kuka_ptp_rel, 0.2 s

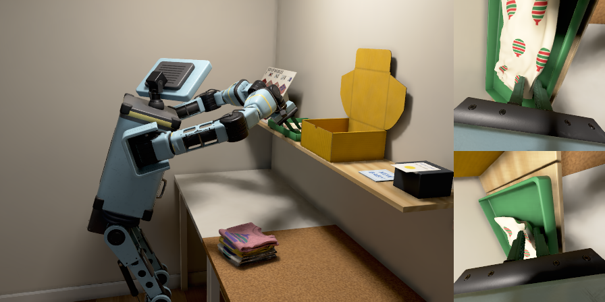R joints 124 16 -82 66 -109 79 138, 685 -84 1238, 64 7 -77, -77 -4 -64, 19. L joints 126 13 -85 68 70 -81 -32, 673 67 1238, 64 -1 -77, -77 -6 -64, 20. Torso joints 471. Base. Camera 24 -1910 1636, 18 95 -25, 98 -18 1

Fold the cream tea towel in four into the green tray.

R: PTP_REL {A1 0.14, A2 -0.27, A3 0.08, A4 -0.55, A5 0.08, A6 0.04, A7 -0.30}
R: GRIP(20.4)
L: PTP_REL {A1 0.13, A2 -0.27, A3 0.14, A4 -0.84, A5 0.11, A6 0.02, A7 -0.60}
